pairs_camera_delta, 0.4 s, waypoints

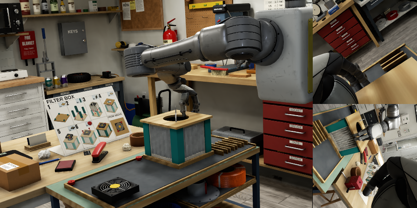R 440 -190 2069, -34 75 57, -76 14 -63, 25, tips 14 22 134, 16 80 135, 7 47 80, -11 43 71. L 149 42 1810, 7 98 17, -72 17 -68, 49, tips 13 -17 134, 26 -82 135, 7 -83 135, -11 -47 60. Base. Camera 617, -7 -98 -21

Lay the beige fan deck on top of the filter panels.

R: position x=+0 y=+0 z=+0 grip=+1 thumb thumb_x=+0 thumb_y=-1 thumb_z=-1 index index_x=+0 index_y=+0 index_z=+0 middle middle_x=+0 middle_y=+0 middle_z=+0 ring ring_x=+0 ring_y=+0 ring_z=-1 | L: position x=+0 y=+1 z=+0 rotation rx=+0.3 ry=+0.3 rz=+0.7 grip=+7 thumb thumb_x=+0 thumb_y=+4 thumb_z=+0 index index_x=+0 index_y=-4 index_z=+0 middle middle_x=+0 middle_y=-4 middle_z=+0 ring ring_x=+0 ring_y=+0 ring_z=+0 | base forward=+0 left=+0 turn_left=+0.0
